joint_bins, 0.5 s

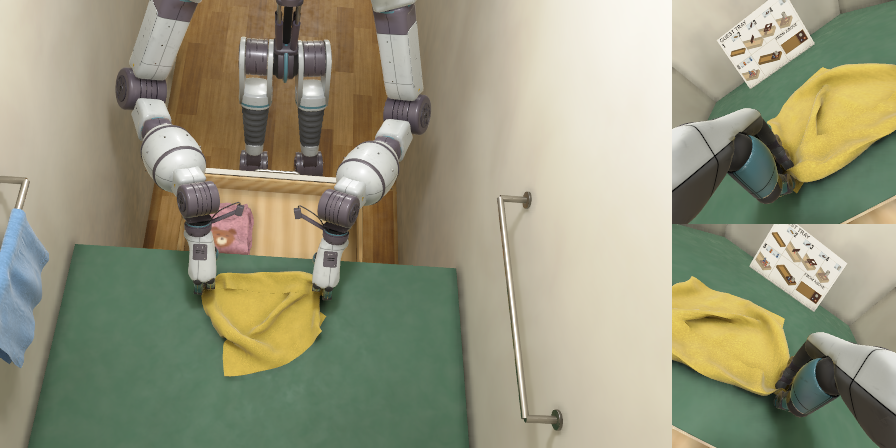R joints 15 25 -20 108 9 -73 31, 617 -213 822, 2 0 -100, 100 -8 2, 2, tips 21 44 154, 30 67 155, 5 64 155. L joints 23 18 -31 103 7 -74 30, 636 80 823, 0 -1 -100, -100 8 0, 5, tips 21 -35 153, 30 -60 154, 6 -61 154. Torso joints 569. Base. Camera 1246 -87 2385, -45 13 -88, 6 99 11

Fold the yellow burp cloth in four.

128 128 128 128 128 128 128 0 130 150 120 127 113 122 129 123 124 128 128 128 128 128 128 128 0 129 117 124 128 135 125 129 133 126 128 128 128 128
